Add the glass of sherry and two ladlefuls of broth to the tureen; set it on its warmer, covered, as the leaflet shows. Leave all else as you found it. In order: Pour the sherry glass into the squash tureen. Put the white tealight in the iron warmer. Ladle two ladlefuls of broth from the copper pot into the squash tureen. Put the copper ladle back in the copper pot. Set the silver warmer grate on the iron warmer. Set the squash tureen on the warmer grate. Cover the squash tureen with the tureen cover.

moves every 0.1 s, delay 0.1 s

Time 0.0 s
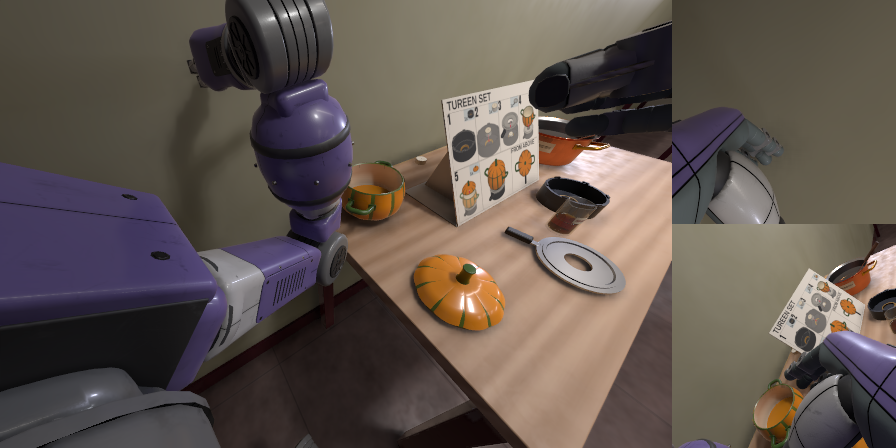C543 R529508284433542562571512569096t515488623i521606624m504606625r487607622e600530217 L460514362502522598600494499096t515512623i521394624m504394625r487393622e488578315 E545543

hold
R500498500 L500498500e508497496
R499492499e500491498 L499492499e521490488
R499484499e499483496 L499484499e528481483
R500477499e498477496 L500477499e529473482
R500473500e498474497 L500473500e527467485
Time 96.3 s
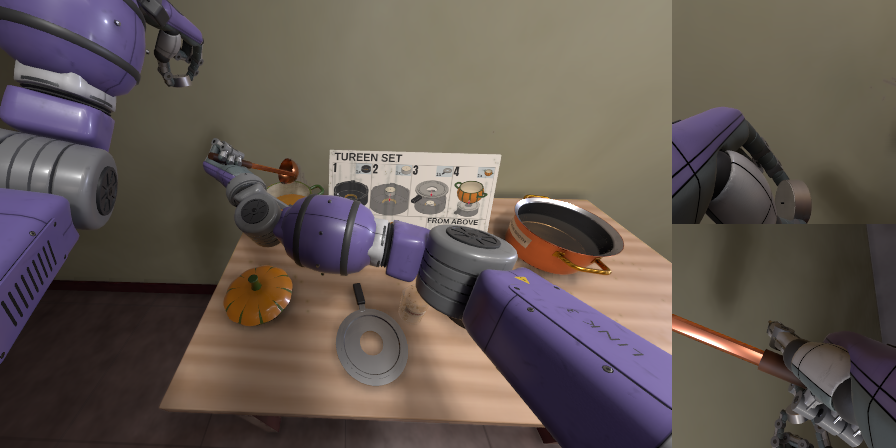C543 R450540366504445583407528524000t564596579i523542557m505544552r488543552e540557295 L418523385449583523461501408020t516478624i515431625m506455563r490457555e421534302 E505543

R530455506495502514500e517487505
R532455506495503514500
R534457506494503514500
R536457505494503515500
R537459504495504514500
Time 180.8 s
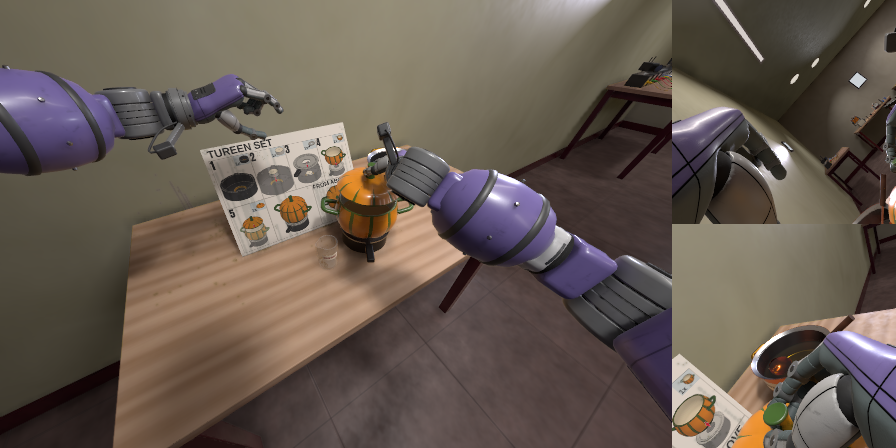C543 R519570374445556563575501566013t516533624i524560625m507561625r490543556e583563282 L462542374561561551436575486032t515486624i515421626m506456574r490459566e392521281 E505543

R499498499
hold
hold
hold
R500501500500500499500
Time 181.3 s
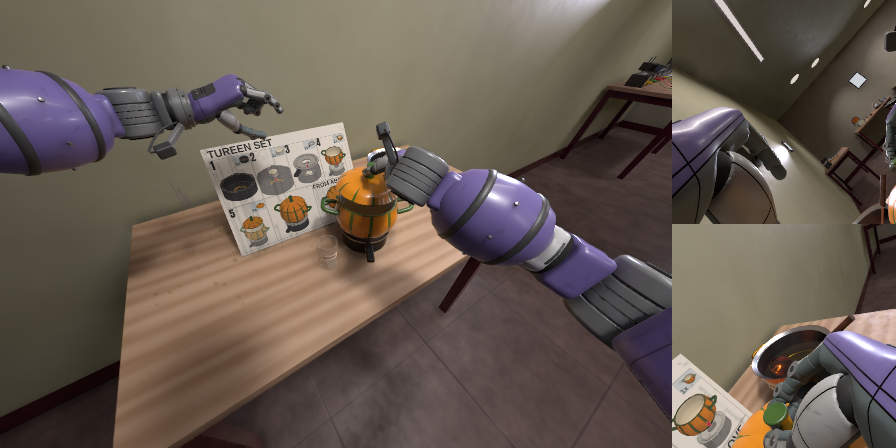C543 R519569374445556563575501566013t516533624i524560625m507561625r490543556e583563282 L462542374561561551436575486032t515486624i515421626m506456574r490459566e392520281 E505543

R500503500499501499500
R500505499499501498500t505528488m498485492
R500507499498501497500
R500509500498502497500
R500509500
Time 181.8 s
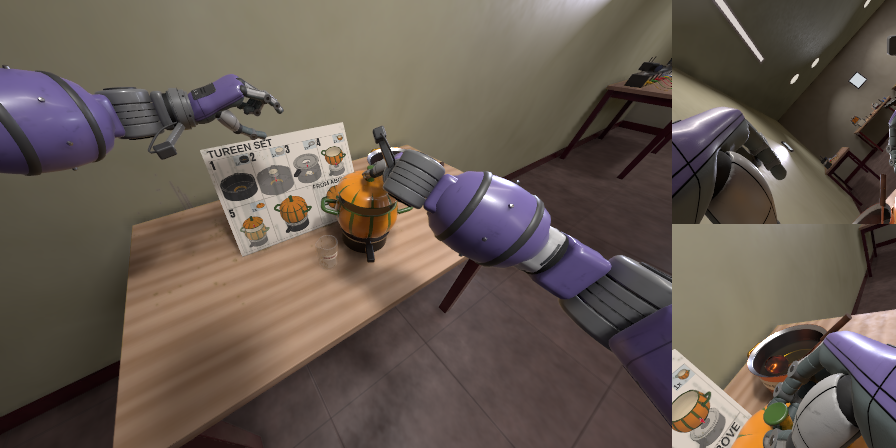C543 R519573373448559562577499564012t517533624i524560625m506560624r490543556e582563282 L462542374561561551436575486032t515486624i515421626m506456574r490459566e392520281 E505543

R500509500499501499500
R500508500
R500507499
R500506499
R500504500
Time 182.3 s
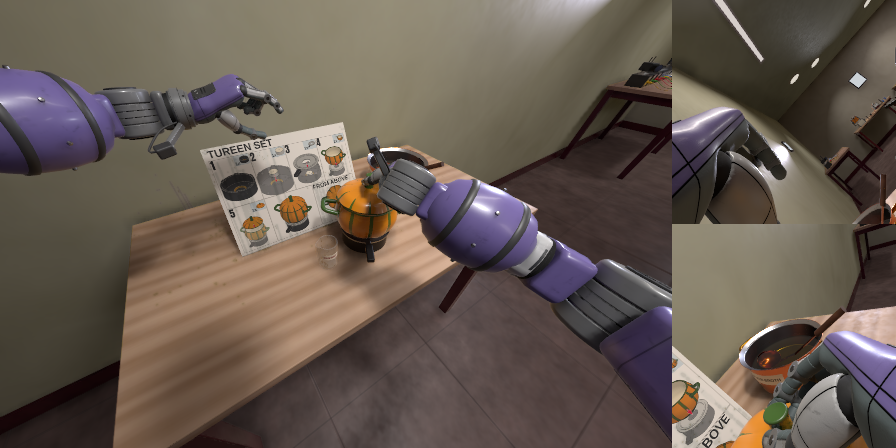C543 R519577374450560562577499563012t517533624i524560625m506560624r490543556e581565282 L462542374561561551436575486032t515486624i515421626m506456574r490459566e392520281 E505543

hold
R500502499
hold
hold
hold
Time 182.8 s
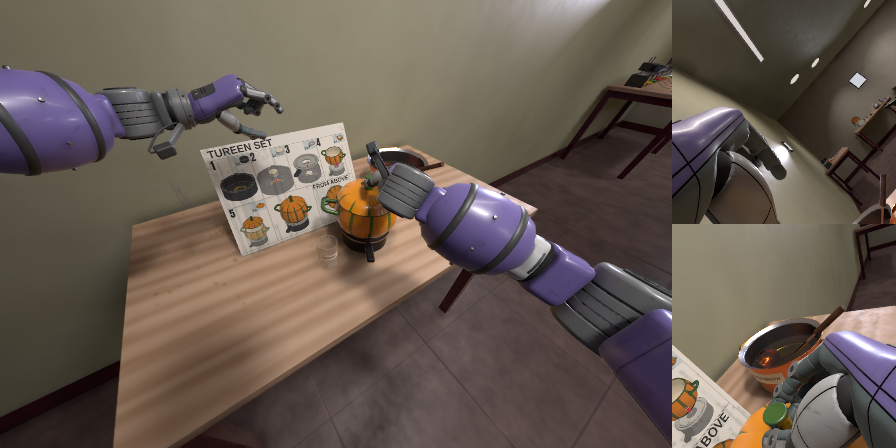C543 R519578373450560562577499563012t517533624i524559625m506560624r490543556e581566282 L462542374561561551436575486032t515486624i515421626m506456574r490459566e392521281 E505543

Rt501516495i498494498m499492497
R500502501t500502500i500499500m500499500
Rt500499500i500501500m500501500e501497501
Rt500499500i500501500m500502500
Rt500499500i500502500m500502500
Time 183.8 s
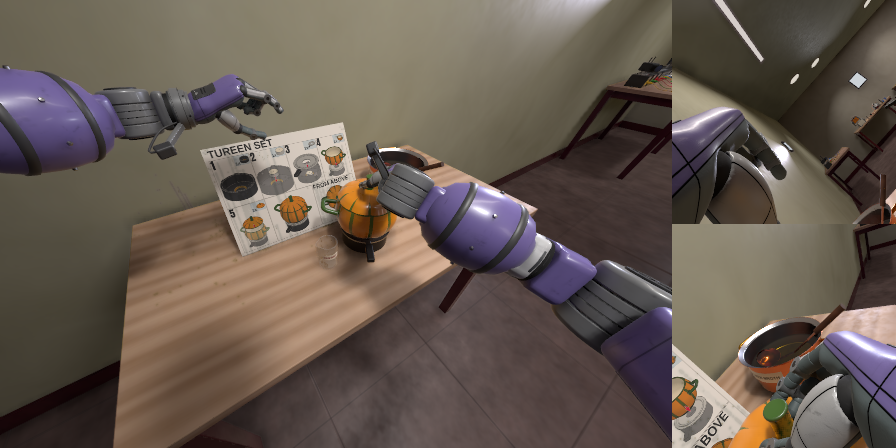C543 R519578374450560562577499563031t516523624i524569625m506569624r490542559e581565282 L462542374561561551436575486032t515486624i515421626m506456574r490459566e392521281 E505543

Rr500500504
Ri499501500
hold
Rm499500501r500500501
Rm499499501
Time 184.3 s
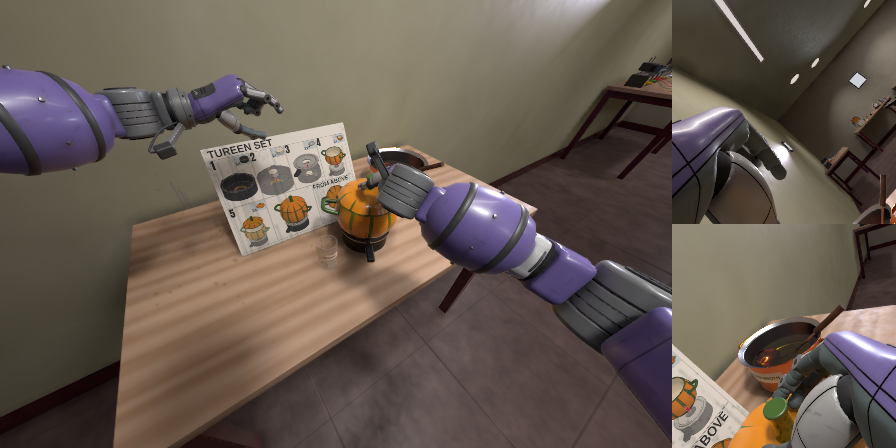C543 R519578374450560562577499563039t516521624i523572625m507578625r490541565e581565282 L462542374561561551436575486032t515486624i515421626m506456574r490459566e392521281 E505543

Rm499498501
R501500499t499493500i500507500m499506500
R502498497t499488500i500512500m499512500
R505494494m500513499
R508487491t500494500m500505499
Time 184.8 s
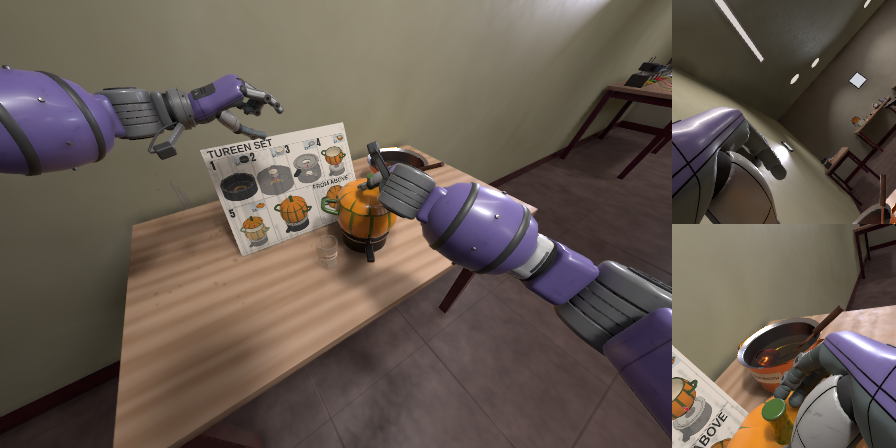C543 R519578373450560562577499563051t515515624i523579625m506583626r490541566e582565282 L462542374561561551436575486032t515486624i515421626m506456574r490459566e392521281 E505543

R510482487m501498500
R514477482m500496500
R518471477m500497500e523486490
R521466473m500498500e526482488
R522465473e524483487
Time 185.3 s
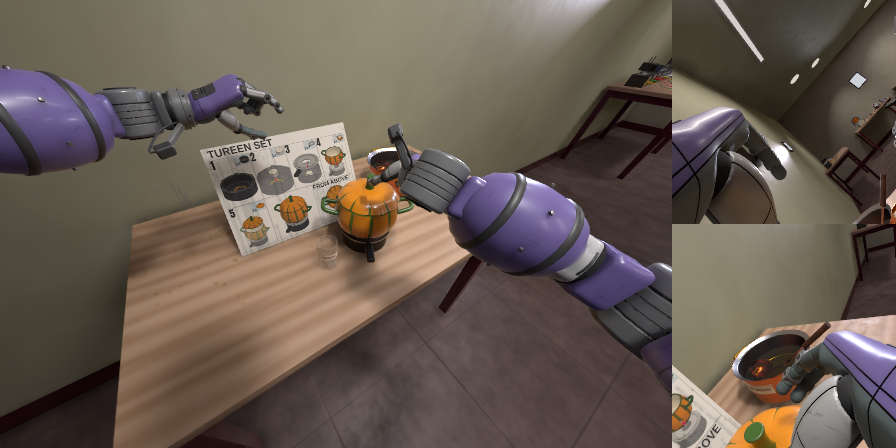C543 R526567364450560562578499563061t515509624i523584625m506585625r490541566e590561278 L462542374561561551436575486032t515486624i515421626m506456574r490459566e392521281 E505543

R520470476e521485488
R516475480e517486490
R511482486
R506489493
R502497498
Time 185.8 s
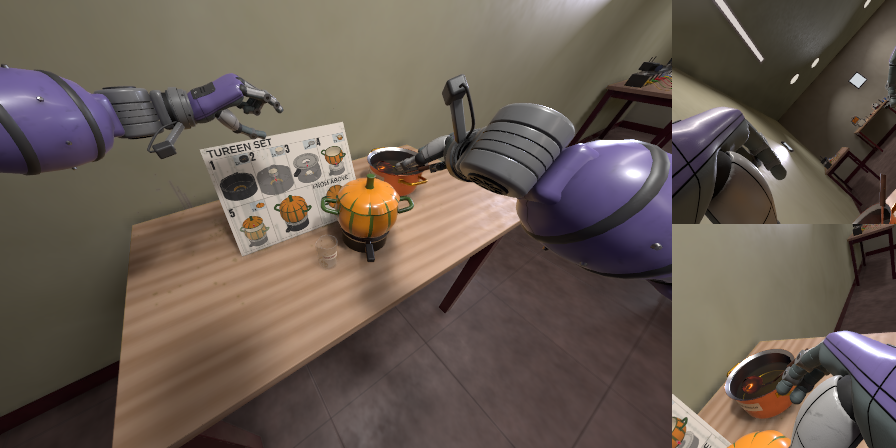C543 R536552352450560562577499563060t515509624i523584625m506584625r490541566e600553272 L462541374561561551436575486032t515486624i515421626m506456574r490459566e392520281 E505543

hold
R500500500
hold
hold
hold
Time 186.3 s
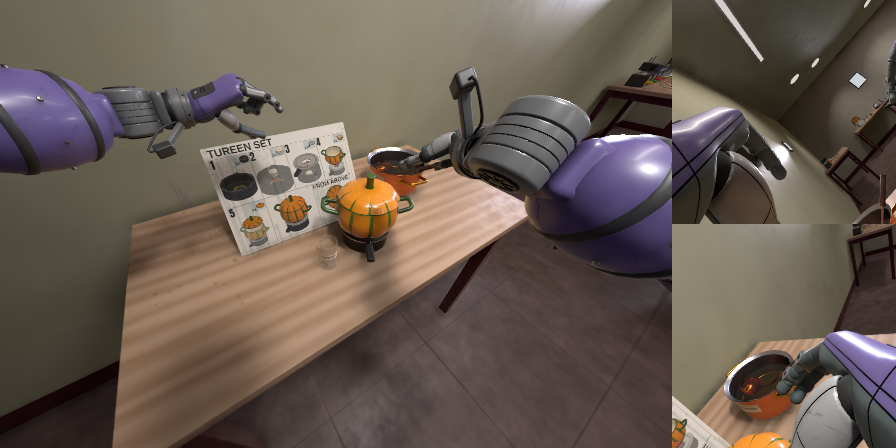C543 R536551352450560562577499563060t515509624i523584625m506584625r490541566e601552272 L462541374561561551436575486032t515486624i515421626m506456574r490459566e392520281 E505543

hold
hold
hold
hold
hold
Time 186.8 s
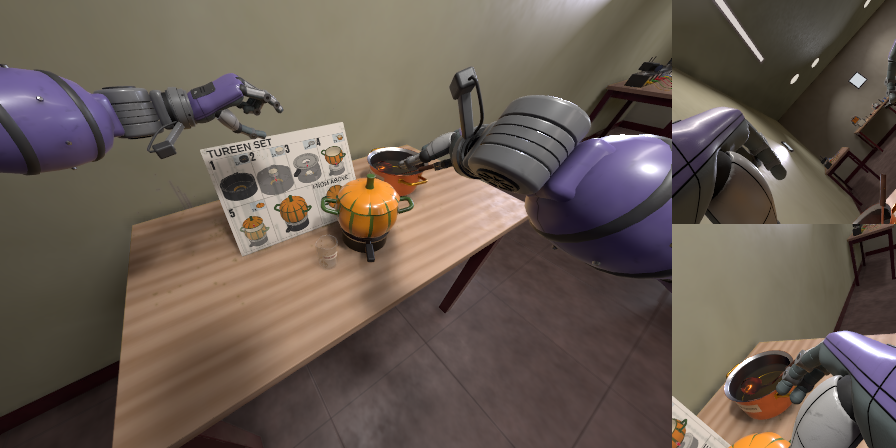C543 R536551352450560562577499563060t515509624i523584625m506584625r490541566e601552272 L462541374561561551436575486032t515486624i515421626m506456574r490459566e392520280 E505543

hold
hold
hold
hold
hold
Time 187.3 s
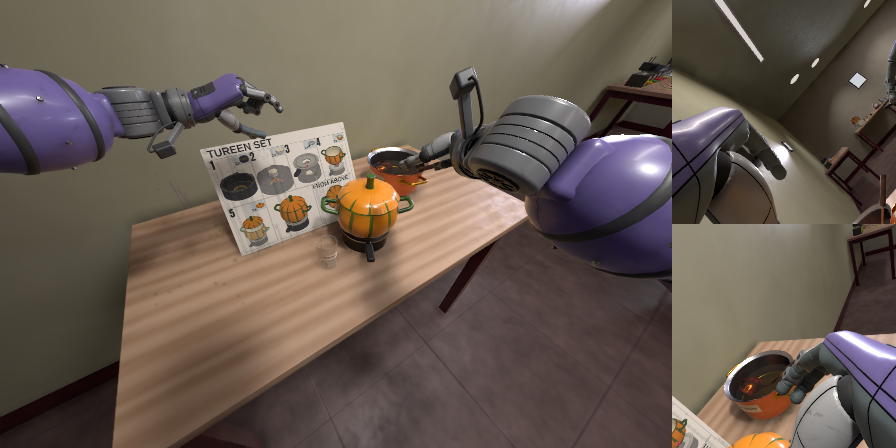C543 R536551352450560562577499563060t515509624i523584625m506584625r490541566e601552272 L462541374561561551436575486032t515486624i515421626m506456574r490459566e392520280 E505543

hold
hold
hold
hold
hold
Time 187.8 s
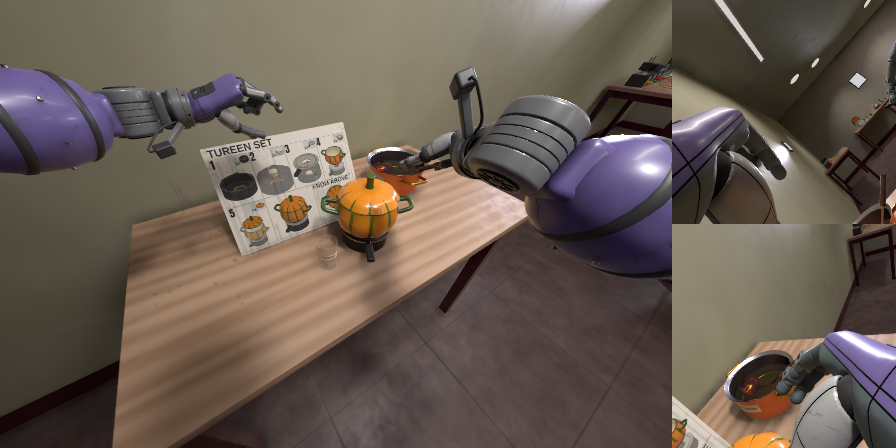C543 R536551352450560562577499563060t515509624i523584625m506584625r490541566e601552272 L462541374561561551436575486032t515486624i515421626m506456574r490459566e392520280 E505543

done
